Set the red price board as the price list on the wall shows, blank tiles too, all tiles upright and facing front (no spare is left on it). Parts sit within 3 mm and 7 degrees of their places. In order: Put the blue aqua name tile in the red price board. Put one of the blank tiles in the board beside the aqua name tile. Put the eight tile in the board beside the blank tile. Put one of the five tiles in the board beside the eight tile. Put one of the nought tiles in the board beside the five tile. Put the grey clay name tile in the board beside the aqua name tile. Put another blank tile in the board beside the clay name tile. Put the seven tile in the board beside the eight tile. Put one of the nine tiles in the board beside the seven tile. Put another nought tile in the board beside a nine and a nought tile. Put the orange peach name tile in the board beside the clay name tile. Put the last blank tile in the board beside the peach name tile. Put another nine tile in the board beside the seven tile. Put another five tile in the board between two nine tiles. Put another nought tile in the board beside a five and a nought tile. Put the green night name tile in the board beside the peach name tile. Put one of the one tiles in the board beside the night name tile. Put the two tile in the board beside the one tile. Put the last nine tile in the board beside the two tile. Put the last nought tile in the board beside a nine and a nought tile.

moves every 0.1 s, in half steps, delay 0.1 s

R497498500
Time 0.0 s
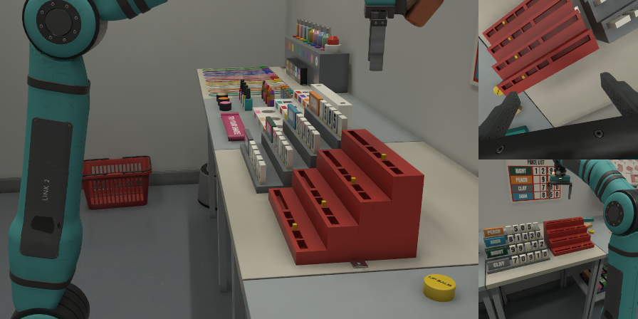C518 R561535493500600500519500598110

R486500511500492500500
R469502529500482500500
R447502552500474500500
R430504570500470500500
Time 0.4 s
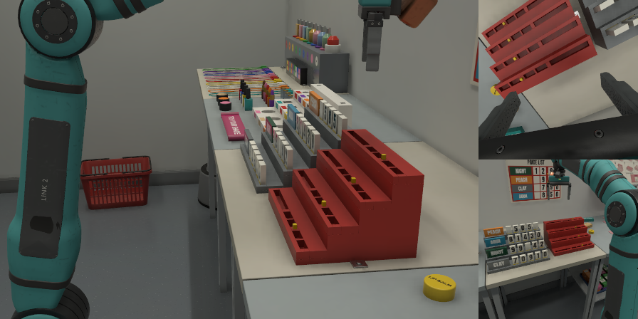C518 R558536496500600500513500599110

R417508582500468500500
R412510589501466498500
R410508592501468498500
R409508593502468501500
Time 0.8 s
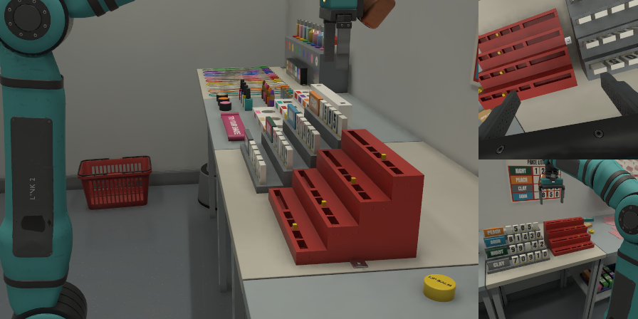C518 R543538511500600499493501600110

R409510593502468501500
R409510593502468501500
R411510590502468501500
R415508585502468501500
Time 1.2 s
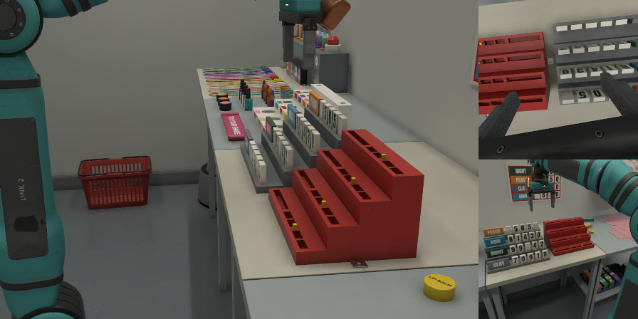C518 R527540528500600499473501596110

R428506573503468500500
R442504559503468500500
R461502538502474501500
hold
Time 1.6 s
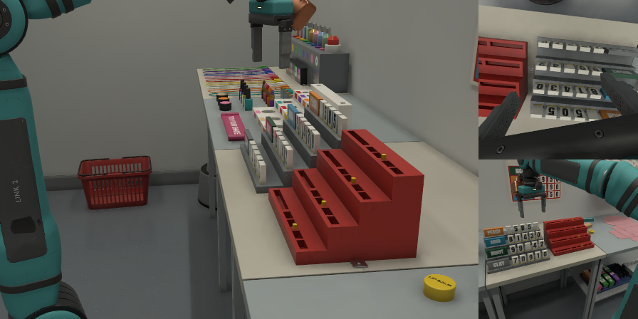C518 R515542540500600500455500589110

hold
hold
R497496497501500498500
hold
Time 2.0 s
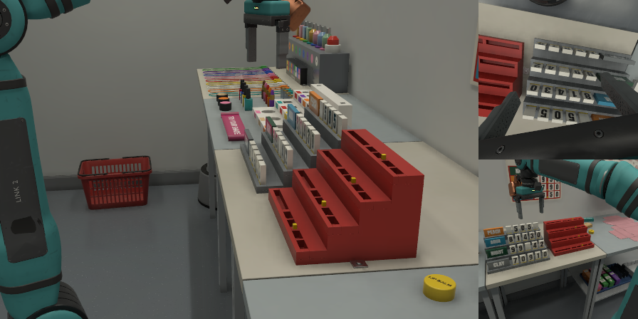C518 R514542542499600500451500587110

R499498502500498500460
R504506511500484500460
R508512525500470500460
R514520537500460500460
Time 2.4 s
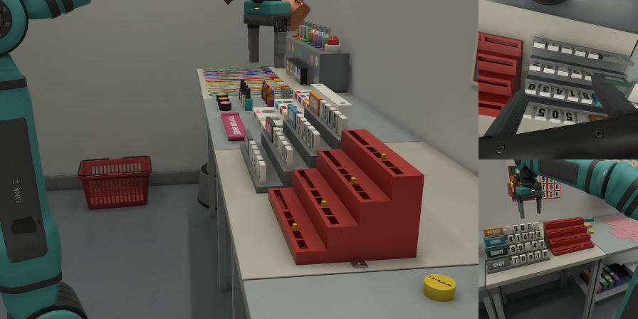C518 R514542543500600500446500584076

R516522547500458500460
R520528552500458500478
R521528553501460498496
R520528555501460498500
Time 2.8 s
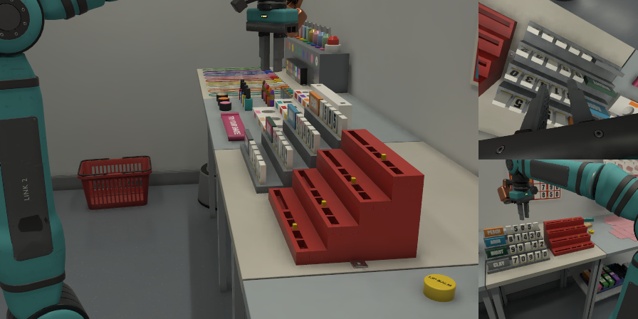C518 R518547551500600500427500568025

R520528555500458500500
R521530556500458500500
R521530556500458500500
R523530555502458501500
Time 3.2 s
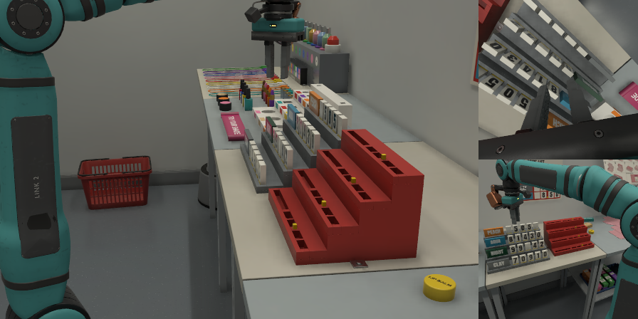C518 R522553562500600499412500547025

R521528553503458500500
R521530556503458500500
R520528555501458498500
R520530555500458500500
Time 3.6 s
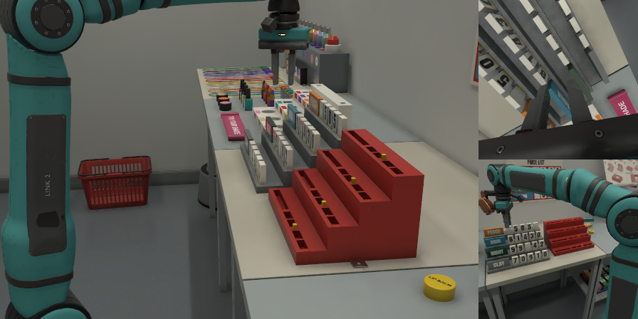C518 R526558572500600500403500522025

R521530553500460500500
R521532553500460500500
R521532553500462500500
R519532549500474500500
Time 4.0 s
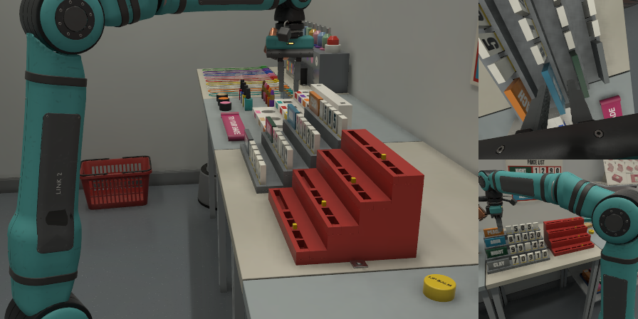C518 R530564582500600500400500497025

R516530544
R510526532
R506522521
hold
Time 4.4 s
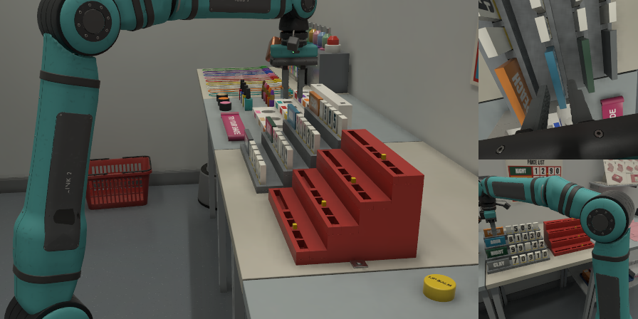C518 R533570589500600499401500489025

R500504503
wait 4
R497496497
R495494496
hold
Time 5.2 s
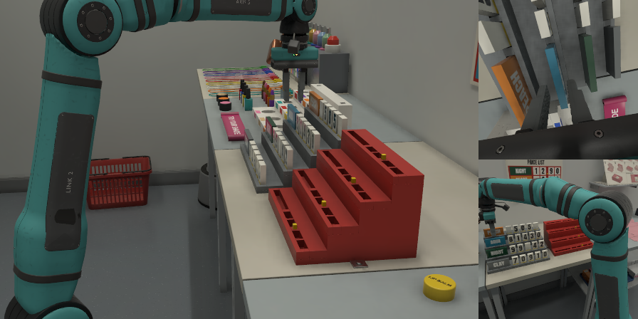C518 R534572590500600500401500489025

hold
hold
R498530499
R497560500
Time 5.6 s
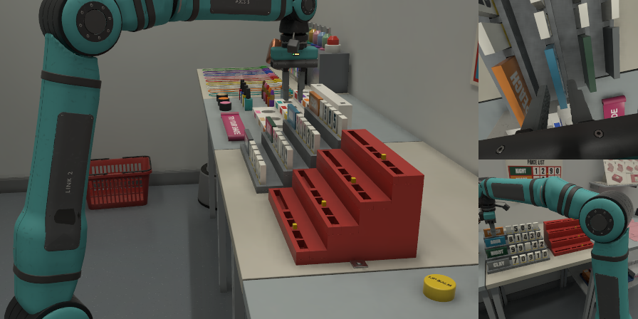C518 R533571590500600500401500489025

R497566500
R498546499
R498520499
hold
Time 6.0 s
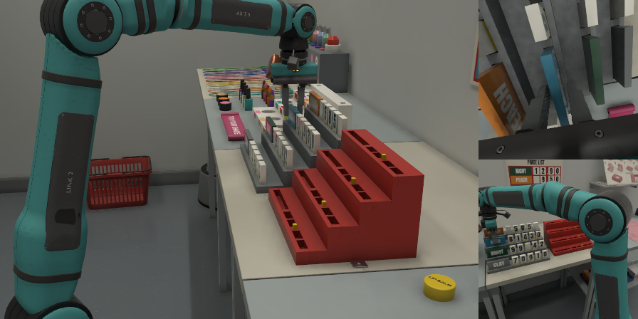C518 R533582590500600500401500489025

hold
R497496497501500498475
hold
hold
